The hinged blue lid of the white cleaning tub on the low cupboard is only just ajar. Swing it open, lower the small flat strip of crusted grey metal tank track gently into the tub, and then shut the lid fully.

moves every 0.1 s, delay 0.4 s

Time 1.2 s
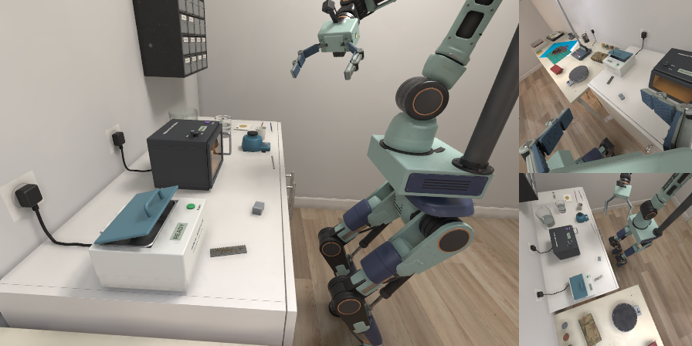C527 R538518432458562434420507559138e641445439

hold
R500501501
R498503502501501499500
R495508505502502498500e496499504
R492514509503504498500e493498507
R487520514505506497500e490497509
R481524516507507496500e485496509
R473525517509508497500e479496508
R463522514511508499500e475495505
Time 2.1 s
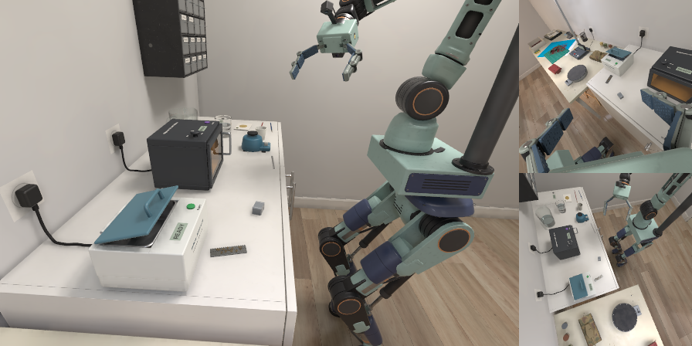C527 R536521434457565437421508561138e639445440

R451517507513507502500
R439511497513507505500
R430507486513507508500
R427505474511506510500
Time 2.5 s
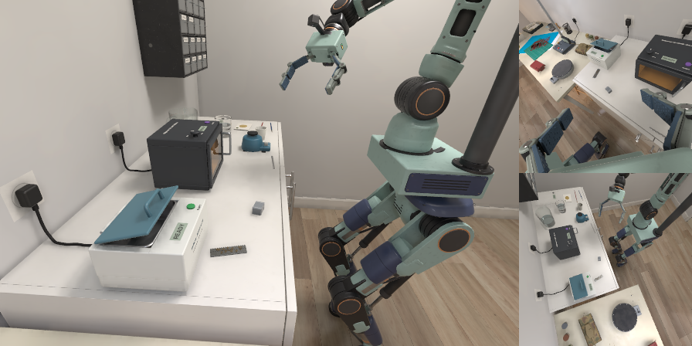C527 R527531441455573449428504569138e630442444

R426504462508505512500
R429505452506506513500
R433505441503507513500e452508491
R443505434499507512500e452511494
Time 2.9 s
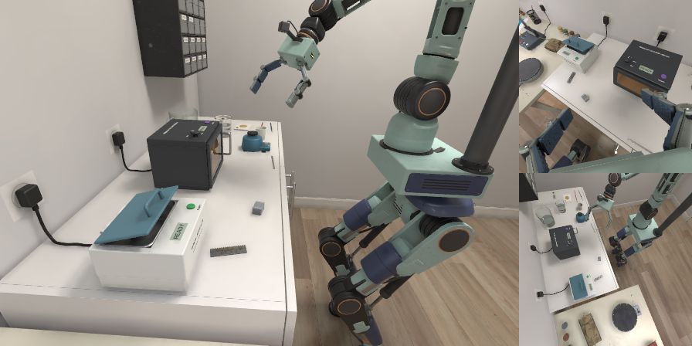C527 R503536439447578466434488575138e616441443

R450505430496508512500
R462506426494508510500
R473505428492510508500e457519493
R481505432490511506500e457522494
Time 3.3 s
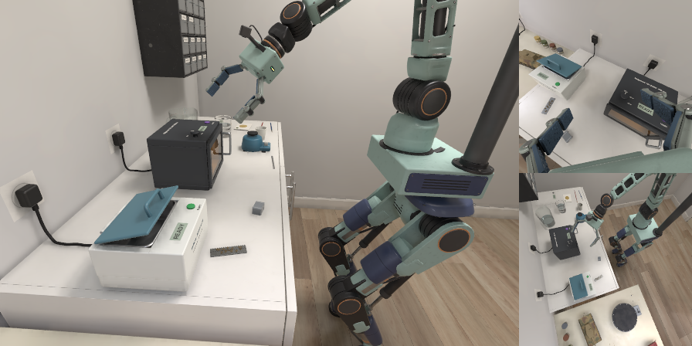C527 R473539420433571478444471577138e595443438

R490508440489512503500e460523495
R498508448489512501500e465523494
R505509455489513499500e468524494
R509511464490513497500e472523494
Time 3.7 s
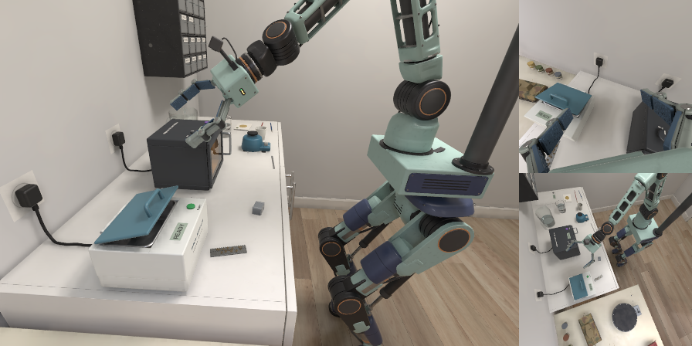C527 R455544386420559484461471588138e570453433

R512510472491512496500e476521495
R513510478493511495500e479519496
R514509483494510495500e482518496
R513508488495508495500e487515497
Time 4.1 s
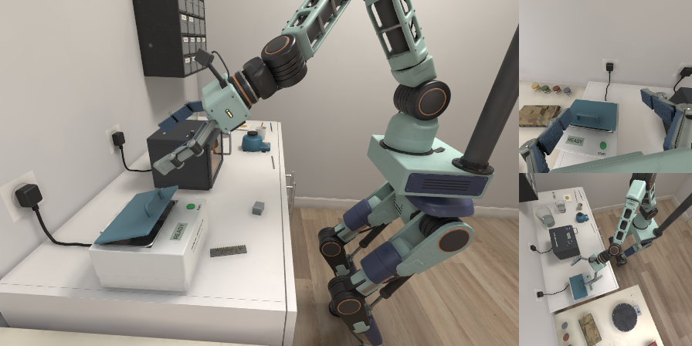C527 R454548367418557491478484596138e559461431

R511506492496507496500e490512498
R508505495498505497500e492509498
R505503496499503498500e495506499
R502501498499501499500
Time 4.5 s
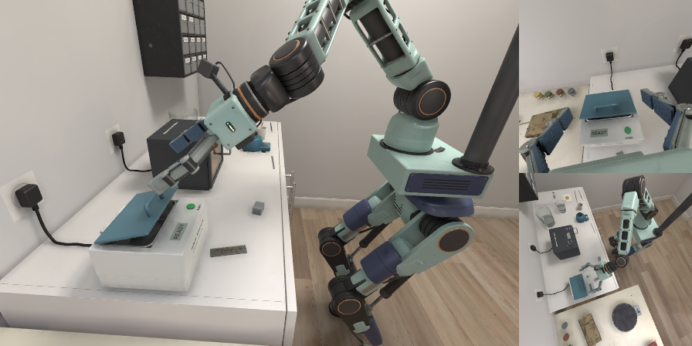C527 R460552356421562499495496600138e549469429

R501500499
hold
hold
R494507501500500500483
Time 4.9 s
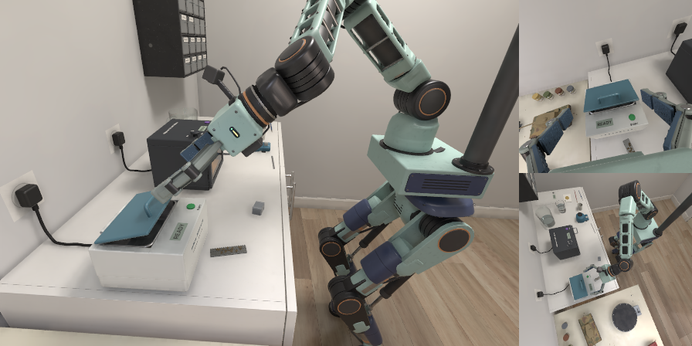C527 R463554354425566503503500600138e546474428

R487514502500501500460
R482520502500501499460
R480522502500500500460
R483520503500500500462
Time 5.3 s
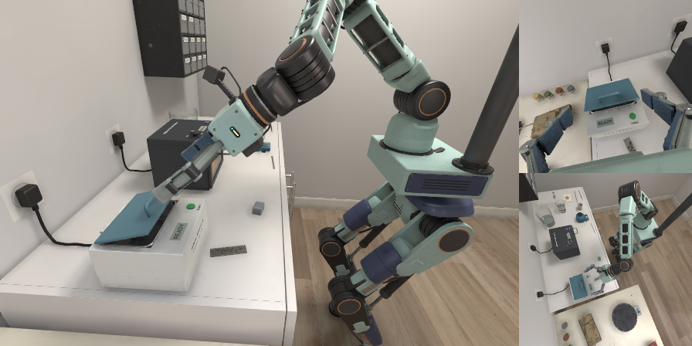C527 R463555354425566502503500600138e545474428

R487514502
R493506501
R498502501
hold
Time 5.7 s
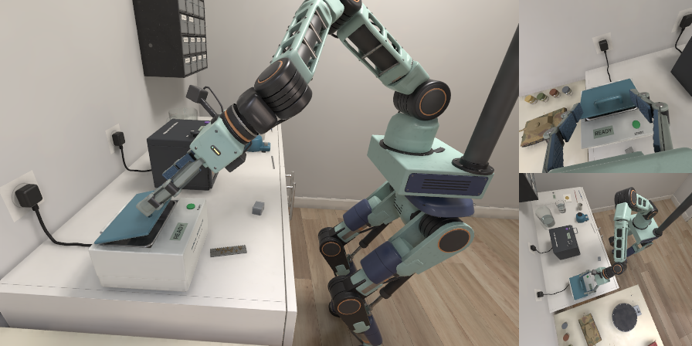C527 R456563355425566503504500600096e541480426

R500500500500500500485
hold
hold
hold
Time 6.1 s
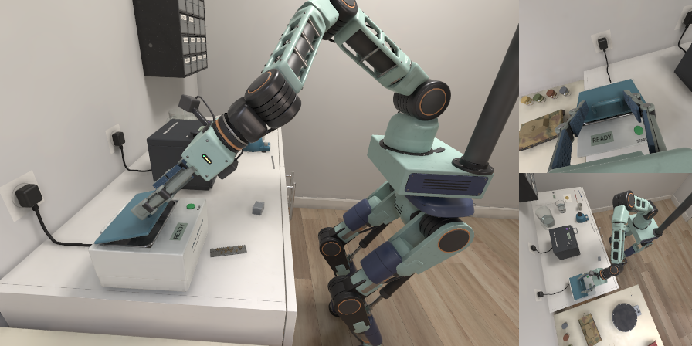C527 R453566355425566503504500600080e539483426

hold
R500499499500500500497
hold
hold
R495492499500500498500
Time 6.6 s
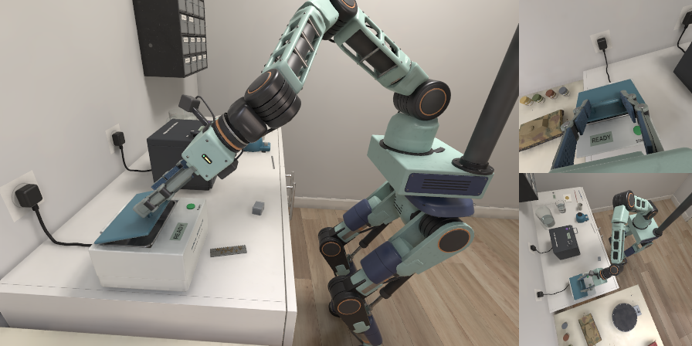C527 R453566355425566504504500600066e539483426

R489485499499500495500
R484482499499500494500
R482484499500500493500
R479485499500500493500
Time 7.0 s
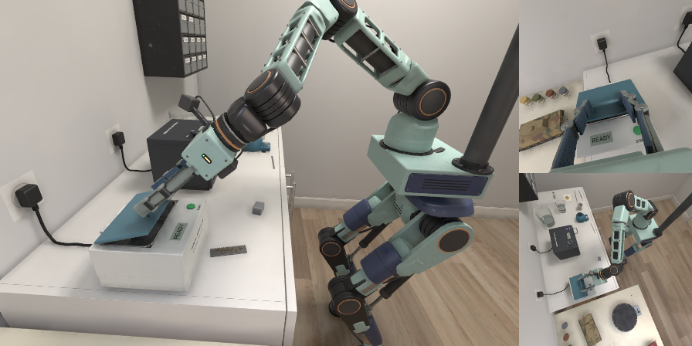C527 R452565356426568504505500600066e539483426

R477488500500500493500
R476491500499500493500
R475493500499500493500
R475496500500500494500
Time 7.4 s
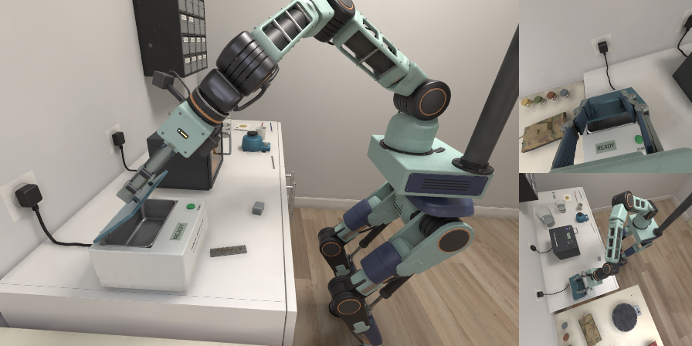C527 R446558356433574503505500600066e538484426

R475499500500500494500
R479501500500500495500
R483502499500500497500
R488503500500500498516
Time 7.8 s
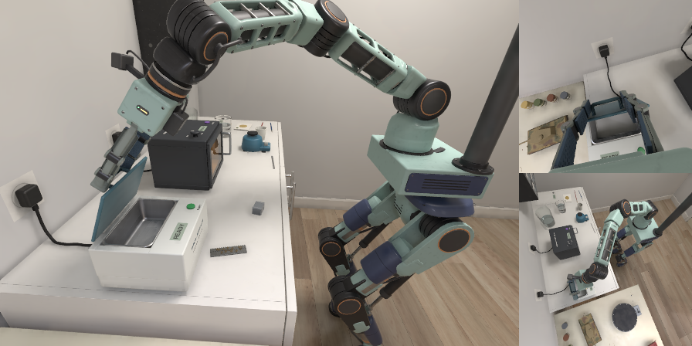C527 R436554356442582503505500600066e535492421

R493503500500500499500
hold
hold
hold
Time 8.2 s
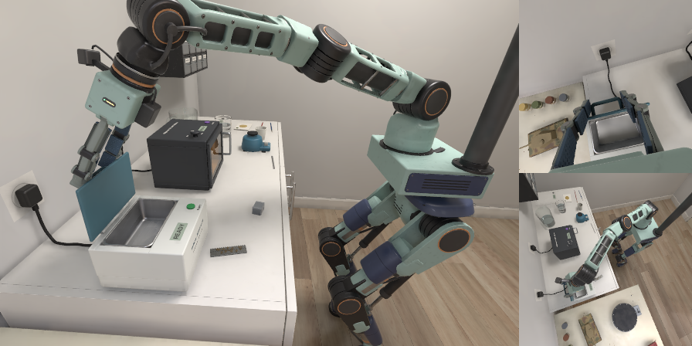C527 R428554356449586502504500600066e534505407

hold
hold
R503488500
R508477500
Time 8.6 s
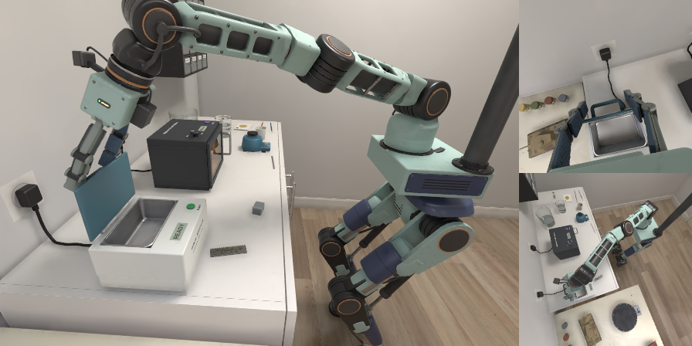C527 R427555356449586502504500600082e535509401

R512469500
R514469500500500500497
R518481500500499501500
R522494500500498501500
R526504502500497501500
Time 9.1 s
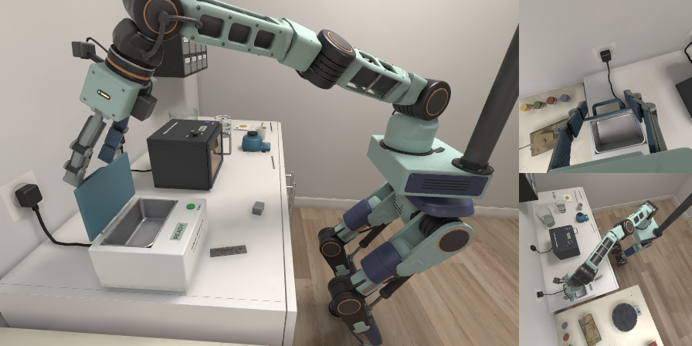C527 R429548356449586502504500600082e536503404

R533513500499497502500
R539520502499496502495
R543524502500495502500
R546527501500495502497e510480526
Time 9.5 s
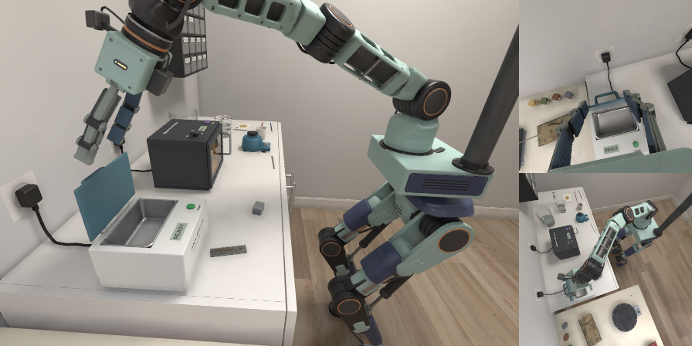C527 R436541356448585502503500600079e536493415

R547529502500495502500
R545530503500495501497
R544532503500495501500
R542534504500495502497
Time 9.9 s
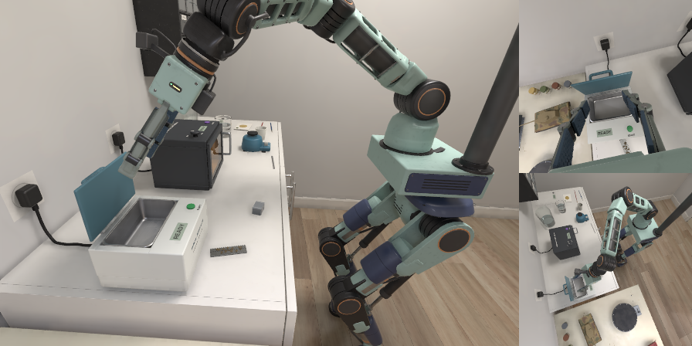C527 R455550357443582498497500600073e541478434

R539537505500495502500
R536538506500496502497e499501501
R533539506500496502500e494507499
R529539507500496502500e491510498
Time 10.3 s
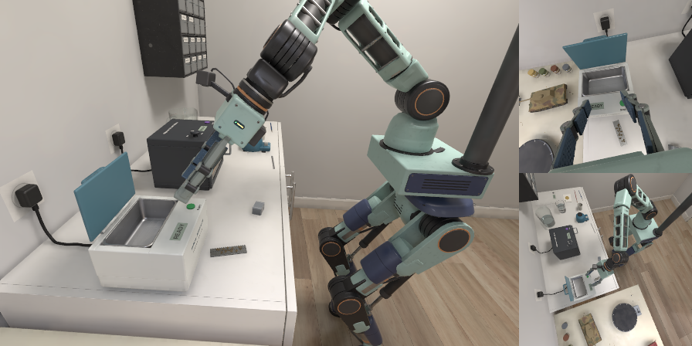C527 R474563358440580493489501599066e546472439

R521531505500496502500
R514521504
R507510501500499500500
hold
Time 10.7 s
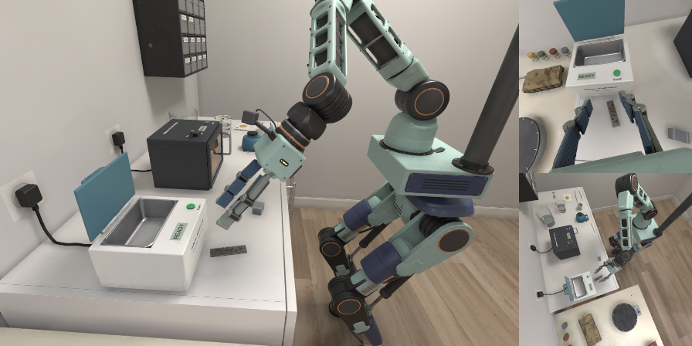C527 R489579361437577489483500598062e545474438

hold
hold
hold
R494509500500501500489
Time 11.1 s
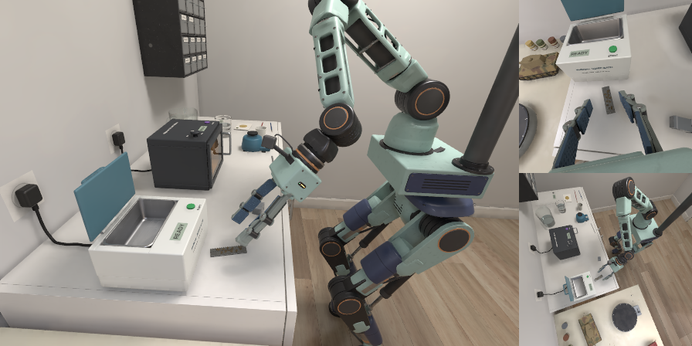C527 R495587362436575486479500598062e543476438

R489517499500501500484
R487521498
R489519498500500500490
R491517498
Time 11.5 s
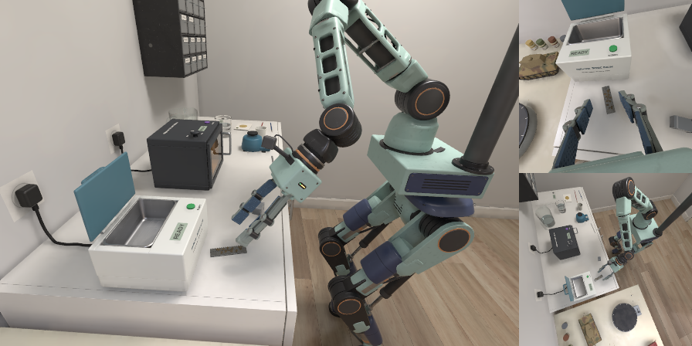C527 R494587362436575486480500598062e542477437

R493515499
R496509500
hold
R499503500500501500460
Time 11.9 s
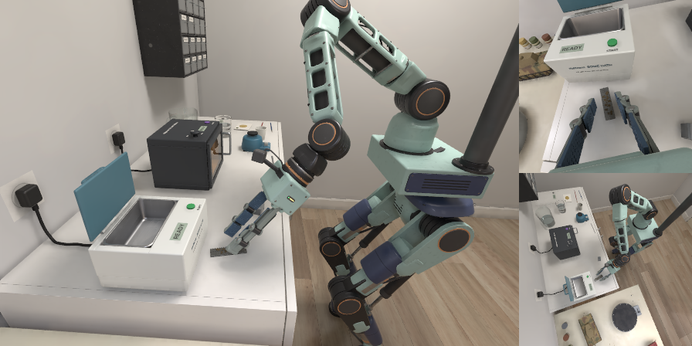C527 R489596361436576487480500598044e537485435

R499502500500500500490
R500502500500500499460
hold
R500502500
